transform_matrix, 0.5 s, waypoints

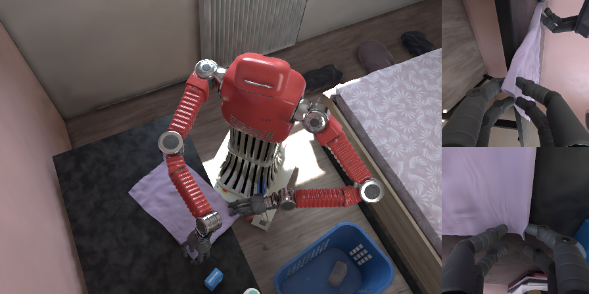R 713 11 763, 39 -13 -91, 31 95 0, 24, tips 18 -19 147, 18 22 147, -18 17 147, -18 -19 147. L 468 74 748, 48 -80 -37, 19 -32 93, 0, tips 18 5 148, 18 -9 148, -18 -8 148, -18 7 149. Camera 992 244 2355, -43 -19 -88, -43 90 2
right matrix: -0.866 0.315 0.388 0.713 0.287 0.949 -0.128 0.011 -0.408 0.001 -0.913 0.763; gripper: 0.024; thumb: 0.018 -0.019 0.147; index: 0.018 0.022 0.147; middle: -0.018 0.017 0.147; ring: -0.018 -0.019 0.147
left matrix: 0.857 0.190 0.478 0.468 0.515 -0.318 -0.796 0.074 0.001 0.929 -0.371 0.748; gripper: 0.000; thumb: 0.018 0.005 0.148; index: 0.018 -0.009 0.148; middle: -0.018 -0.008 0.148; ring: -0.018 0.007 0.149

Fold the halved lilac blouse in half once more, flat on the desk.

right matrix: -0.867 0.315 0.386 0.711 0.287 0.949 -0.132 0.002 -0.408 -0.003 -0.913 0.757; gripper: 0.000; thumb: 0.018 -0.010 0.147; index: 0.018 0.012 0.147; middle: -0.018 0.006 0.147; ring: -0.018 -0.008 0.147
left matrix: 0.857 0.190 0.478 0.469 0.515 -0.319 -0.796 0.074 0.001 0.929 -0.371 0.748; thumb: 0.018 -0.025 0.129; index: 0.018 0.032 0.120; middle: -0.018 0.032 0.120; ring: -0.018 -0.034 0.119
